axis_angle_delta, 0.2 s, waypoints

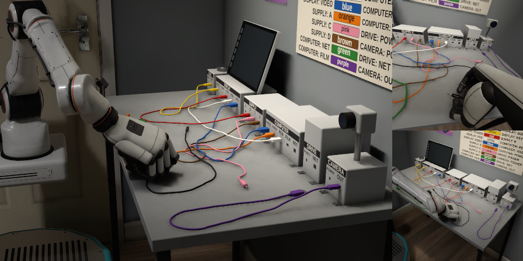R 389 -531 799, 15 39 -91, 92 -40 -2, 6, tips 25 47 155, 25 87 156, 9 62 105, -14 57 94, -30 55 85. Base. Camera 189 -1816 1327, 23 92 -31, 97 -24 -1

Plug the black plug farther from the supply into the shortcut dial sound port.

position: -0.1 0.0 -0.3; rotation: -0.97 -0.23 -0.05 0.2; gripper: 0.0; thumb: -0.1 0.4 0.0; index: 0.0 -0.5 0.0; middle: 0.0 0.0 0.0; ring: 0.0 0.0 0.0; little: 0.0 0.0 -0.1
base: 0.0 0.0 0.0
